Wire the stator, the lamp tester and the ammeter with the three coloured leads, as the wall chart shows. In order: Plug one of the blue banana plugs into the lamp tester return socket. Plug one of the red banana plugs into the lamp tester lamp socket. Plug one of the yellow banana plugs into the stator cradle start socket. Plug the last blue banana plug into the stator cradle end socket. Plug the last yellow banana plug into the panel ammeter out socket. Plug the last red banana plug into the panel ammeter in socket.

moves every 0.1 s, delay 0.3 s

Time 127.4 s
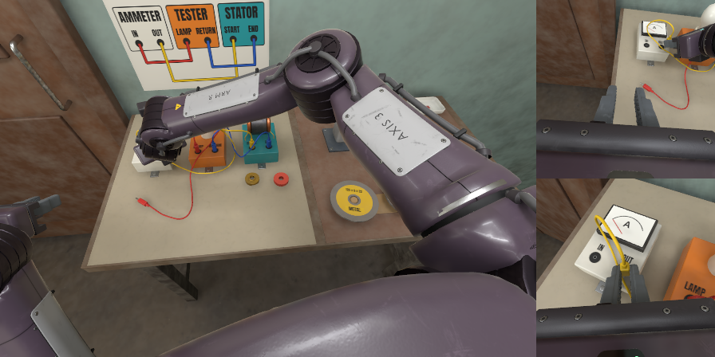C554 R426631369460571557582499558011e522546323 L400600309492564576599499510024e444623229 E479554

R494499494
R494499495
R494499496
R495499497
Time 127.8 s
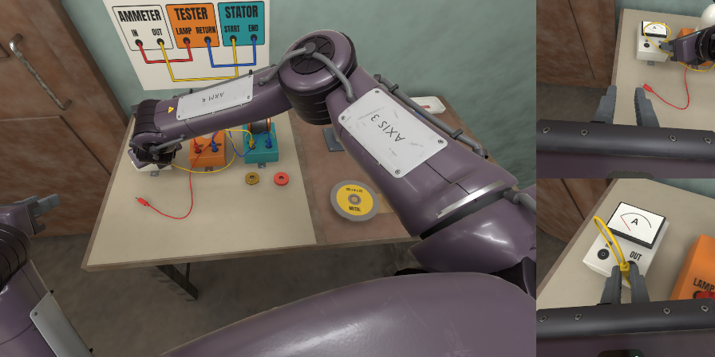C554 R424631367460571557582499558011e520547322 L400599309492564576599499510024e444623229 E479554

R497499499
R502497503500500501500
R507496507
R509495510
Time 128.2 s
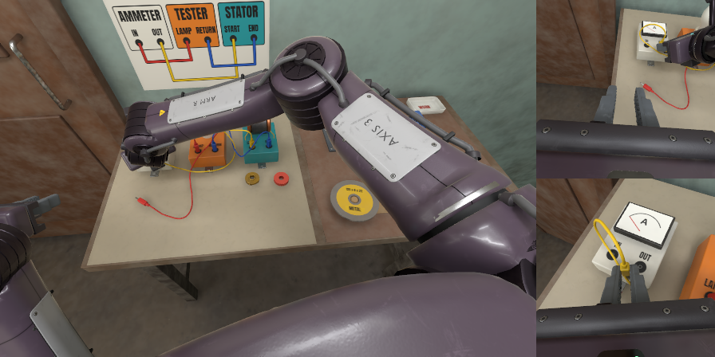C554 R421631365460571557582499558011e517548321 L400599309492564576599499510024e444623229 E479554

R509496510e502495502
R508498508e503497501
R506499505
R503499502
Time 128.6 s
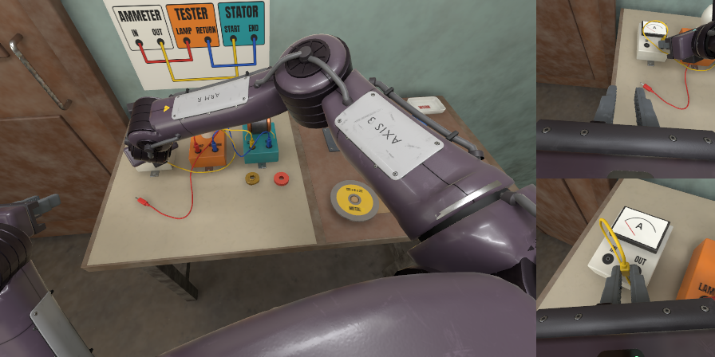C554 R423630369459571557582500558011e519546322 L400599309493564576599499510024e444623229 E479554

hold
hold
hold
hold
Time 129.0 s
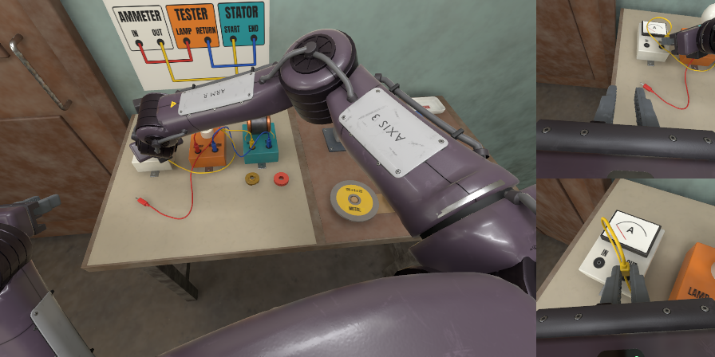C554 R424630371459571557582500558011e520546322 L400600309493564576599499510024e445623229 E479554

R501498499 L500500504500500500476
R501497499 L499502511500501500500
R502497500 L497504520500504499500
R502497500 L495506527500507499500
R501497500 L494508533499511498500
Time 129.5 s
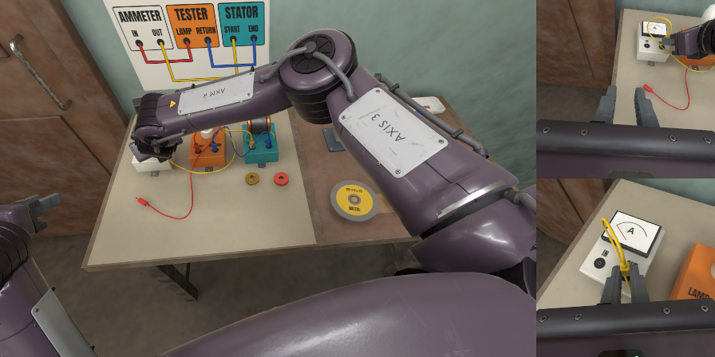C554 R424629371459571557582500558011e520546322 L400600312493564576600499510022e445623232 E479554

R501497499 L495509535498515497500
L496510535499516496500
R502498499 L497511535499516496500
L498511534498516497500
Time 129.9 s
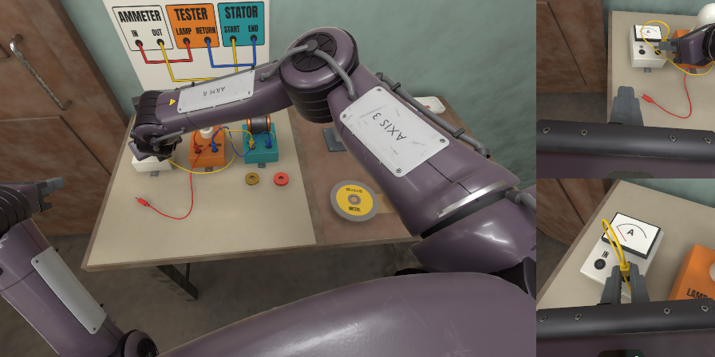C554 R424629371459571557582500558011e520546322 L397604324505565576600496496000e447619244 E479554

L499511531498515498500
L500511529498514498500
L501511527498513498500
L501511526498512498500
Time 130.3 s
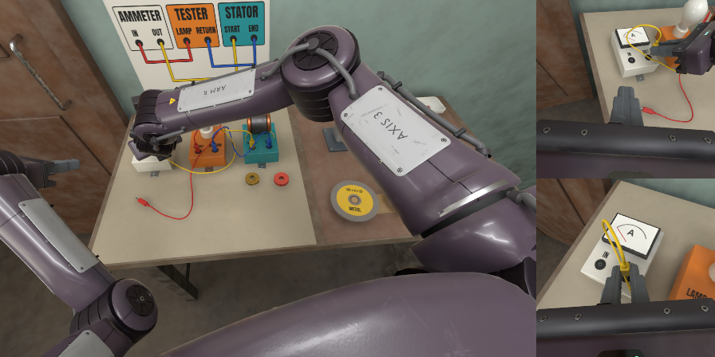C554 R424628371459571557582500558011e521546322 L396610341530566568594489469000e444606264 E479554

L502511524498512499500
L503511523498511499500
L503512521497510499500
L504513522498509500500
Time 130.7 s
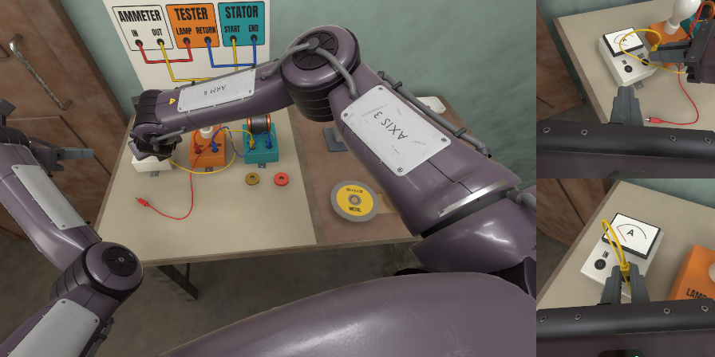C554 R425628370459571557582500558011e521545322 L396615354546567558585484450000e439594274 E479554

L505514522499507500500
L508513521499504500500
L509512519499501501500
L508510514
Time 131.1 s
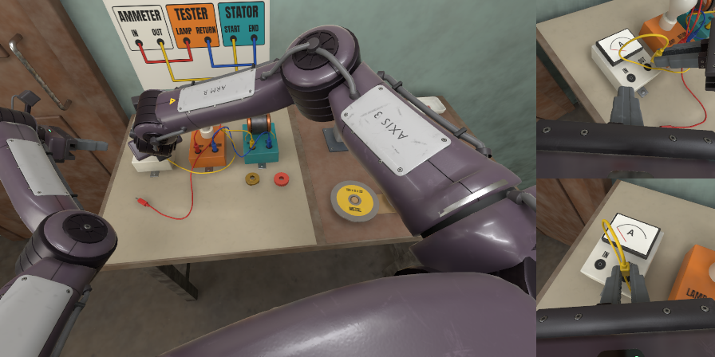C554 R425628370459571557582500558011e521545322 L398621363555568549577481439000e434585279 E479554

L506506507500499501500
L503502501
hold
L501500498
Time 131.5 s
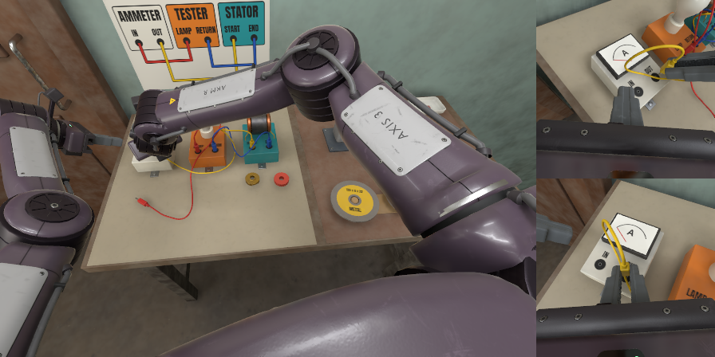C554 R425628370459571557582500558011e521545322 L402626372556568547575481437000e430576282 E479554

L501500498
hold
hold
hold
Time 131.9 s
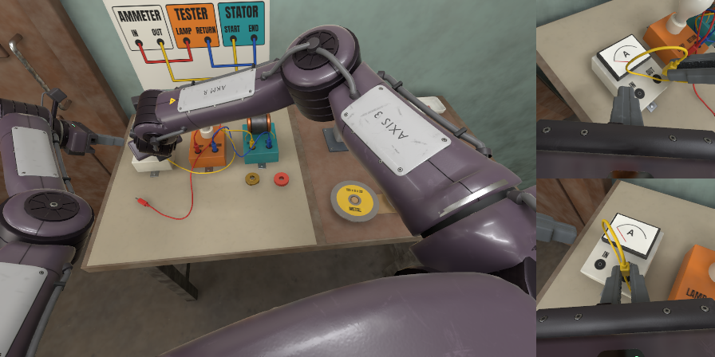C554 R425628370459571557582500558011e521545322 L402626372556568547576481438000e430576282 E479554

L502498497
R501499498 L503498496
hold
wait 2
L507500504
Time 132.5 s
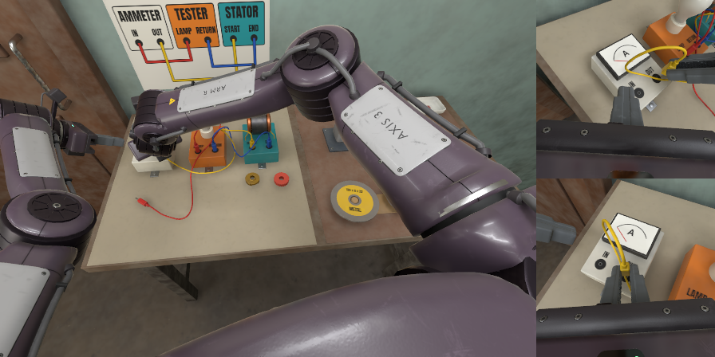C554 R424628370459571557582500558011e521545322 L402626372556568547576481438000e431577282 E479554

L513502511
L516504514
L517504515
L518502514
L518500512
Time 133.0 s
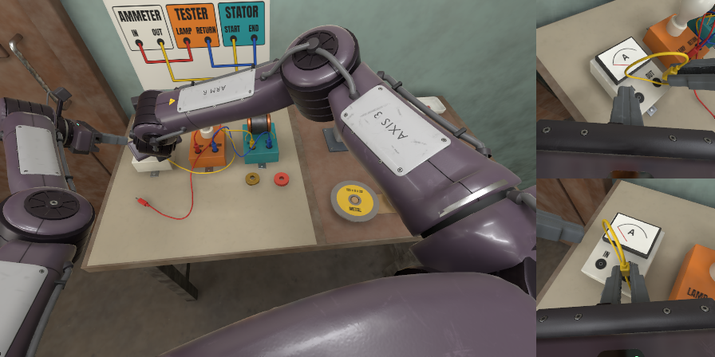C554 R424628370459571557582500558011e521545322 L404627374556568547576481438000e430575283 E479554

L517499510
L516498508
L514498507
L512499504
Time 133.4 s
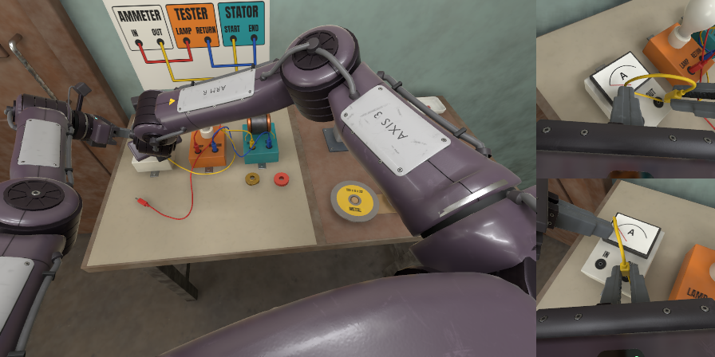C554 R424628370459571557582500558011e521545322 L412629382556568547576481438000e428570283 E479554

L508499500
hold
hold
hold
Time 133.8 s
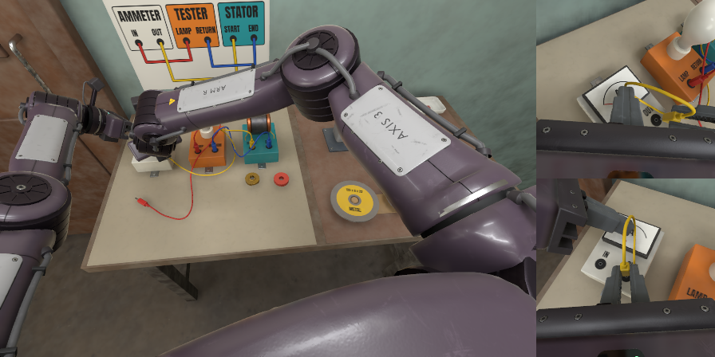C554 R424628370459571557582500558011e521545322 L417629387556568547576481438000e427568284 E479554

hold
hold
L503497495
L504497494
hold
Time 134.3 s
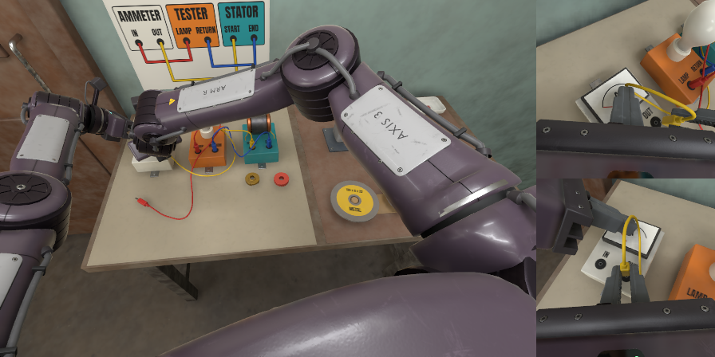C554 R424628370459571557582500558011e521545322 L417629387556568547576481438000e427568284 E479554

hold
hold
hold
R501500499
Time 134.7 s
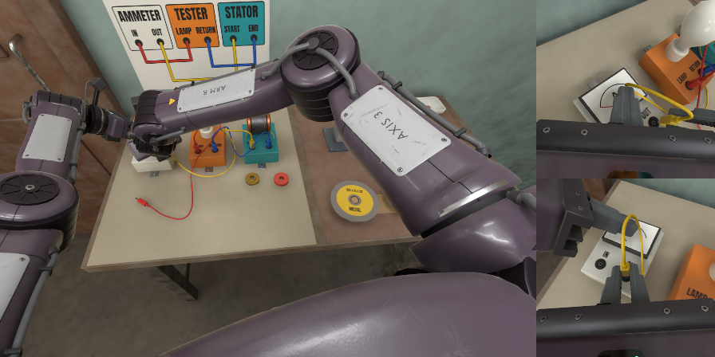C554 R424628370459571557582500558011e521545322 L418629386556568547576481438000e429569284 E479554

R501502499
R501504499
R501504500
R501504500
R501504499
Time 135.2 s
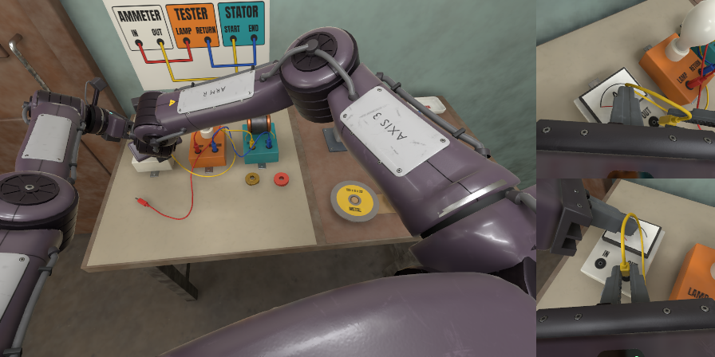C554 R424629370459571557582500558011e521546322 L418629386556568547576481438000e429569284 E479554

R501504498
R502504498
R502505499
R502507499
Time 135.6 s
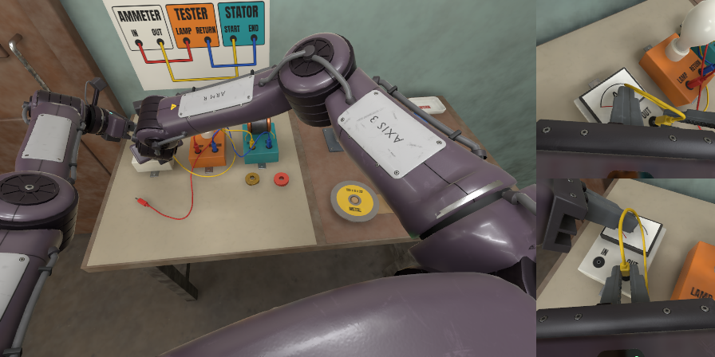C554 R424632370459571558582500558011e520548321 L418629386556568547576481438000e429569284 E479554

R502508499
R502508499
R502509499
R502510499
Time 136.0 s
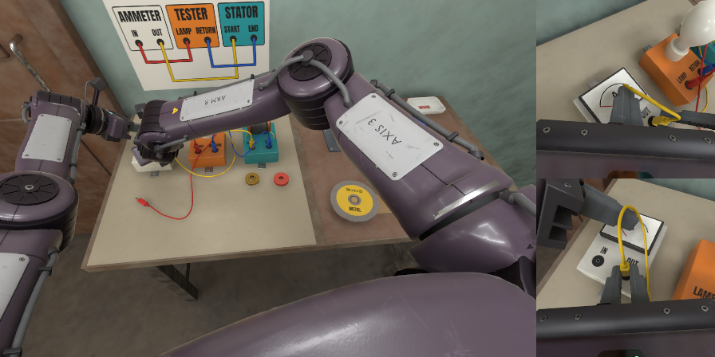C554 R424633371459570558582500558011e520549322 L418629386556568547576481438000e429569284 E479554

R502510499499500499500
R502509499
R502503499
R502501499
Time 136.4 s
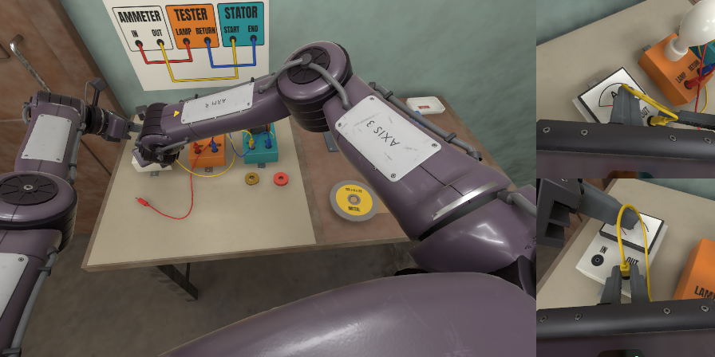C554 R424635371459570559582500558011e520550322 L417629386556568547576481438000e428569285 E479554

R502500499
hold
hold
R502500499500500500513
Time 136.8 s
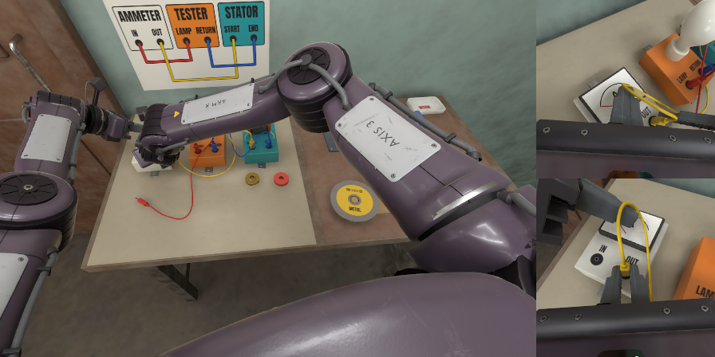C554 R424635370459570558582500558011e520550322 L418629386556568547576481438000e429569284 E479554

Re496500499
Le498502499
R502500499499500499500
hold
hold
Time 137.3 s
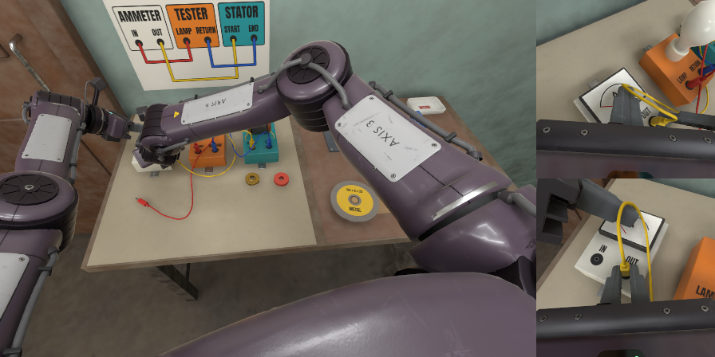C554 R424635370459570558582500558011e520550321 L418629386556568547576481438000e429569284 E479554

hold
hold
L499497494500500500524
L496495491
R503496496 L490492485
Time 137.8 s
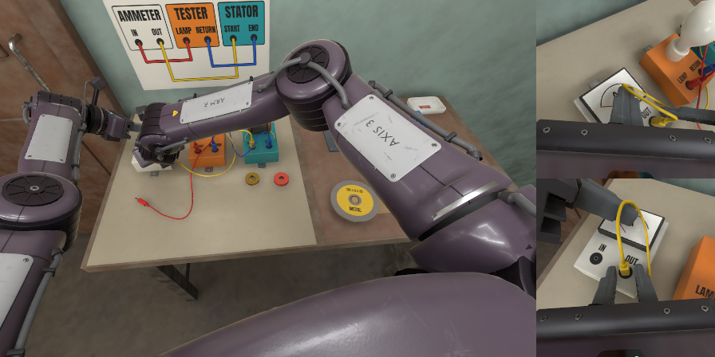C554 R424635370460571557582500558024e520549321 L418629386556568547576481438000e430570284 E479554

R505492493 L484488479
R509484487 L478484473500498500500
R511478481501499499500 L475483469500496500500
R511478477504493495500e508478501 L476483470500493500500
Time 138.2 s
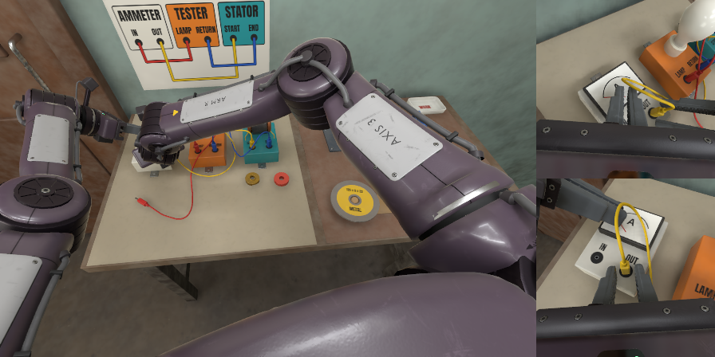C554 R425634369460571557582500558024e520549321 L414626382556568547576481438012e432571284 E479554

R508481474508485490500 L478485472500491500500
R504488477513475484500 L482488476500490499500
R501495482517468479500e494476492 L485490479500491499500
R500498486519465477500e489476489 L487491482500492499500
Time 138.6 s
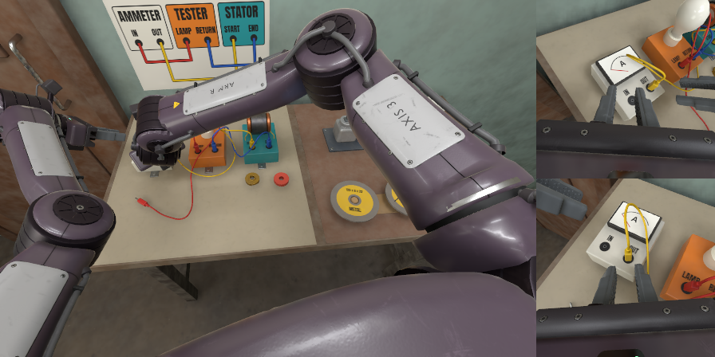C554 R429625359458570557574490567024e525539323 L401619369550568554582482446024e437580282 E479554

R500499486520465477500e495485493 L487492481501492499500
R500500486520465478500e501496499 L486490478501490500500
R499500486520465478500e503502502 L484488475500488500500
R499501486521465479500e502503502 L481487471501487499500
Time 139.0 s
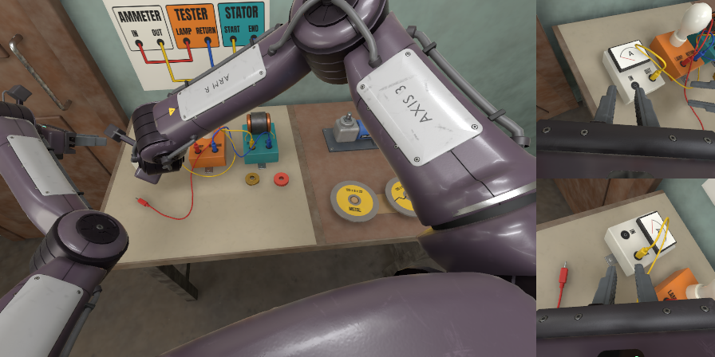C554 R429623353453570554522450584024e523529320 L395615361544566561588481458024e438587278 E479554

R499502487522466480500e502503502 L479486467501487499500
R499503487522466480500e501502501 L480486466501486500500
R498503487522466481500e499502500 L480487466501486500500
R498503487523466481500e501505502 L483489469501490499500e496512487
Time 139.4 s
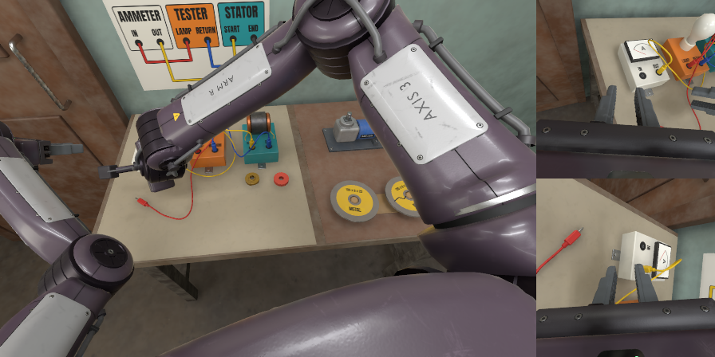C554 R428624347448569550461429559024e524529320 L386609349531565569595480476024e437597272 E479554

R498504488524466482500e501506503 L487491475501494499500e500506493
R498505489523467483500e502508503 L492494483e500503497
R499506489523467483500e501508503 L496496490
R498506490524467483500e502508503
